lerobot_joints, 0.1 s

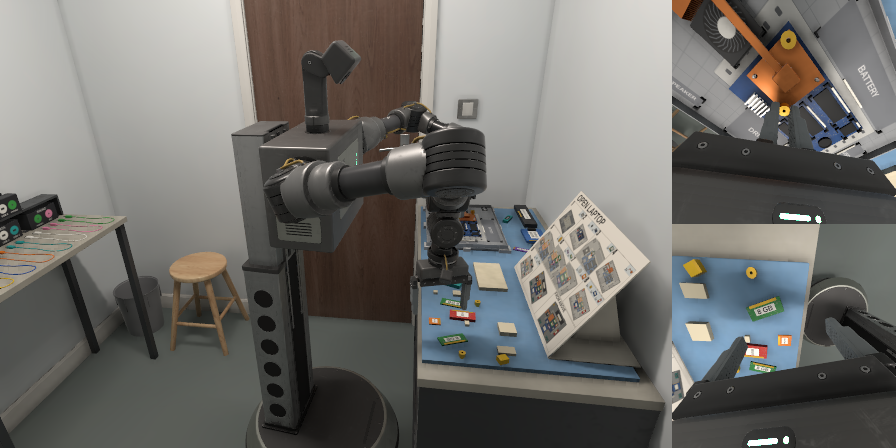R joints 112 23 -125 131 -58 0 -99, 396 -188 904, 0 0 -100, -93 -36 0, 110. L joints 102 69 -118 103 -74 1 163, 434 512 865, 0 0 -100, 65 -76 0, 14. Torso joints 710. Base. Camera 414 -1078 1509, -26 88 -40, 96 27 -4
{"right_j1.pos": 112.1, "right_j2.pos": 23.2, "right_j3.pos": -124.7, "right_j4.pos": 131.4, "right_j5.pos": -57.7, "right_j6.pos": -0.5, "right_j7.pos": -99.5, "right_grip.pos": 100, "left_j1.pos": 102.4, "left_j2.pos": 69.0, "left_j3.pos": -117.5, "left_j4.pos": 102.6, "left_j5.pos": -73.7, "left_j6.pos": 0.9, "left_j7.pos": 163.3, "left_grip.pos": 13, "t1.pos": 710.2, "forward.pos": 0.0, "left.pos": 0.0, "turn_left.pos": 0.0}

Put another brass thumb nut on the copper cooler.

{"right_j1.pos": 112.1, "right_j2.pos": 23.2, "right_j3.pos": -124.7, "right_j4.pos": 131.3, "right_j5.pos": -57.7, "right_j6.pos": -0.3, "right_j7.pos": -99.5, "right_grip.pos": 100, "left_j1.pos": 102.3, "left_j2.pos": 69.1, "left_j3.pos": -117.8, "left_j4.pos": 102.3, "left_j5.pos": -73.2, "left_j6.pos": 1.2, "left_j7.pos": 145.9, "left_grip.pos": 9, "t1.pos": 709.9, "forward.pos": 0.0, "left.pos": 0.0, "turn_left.pos": 0.0}
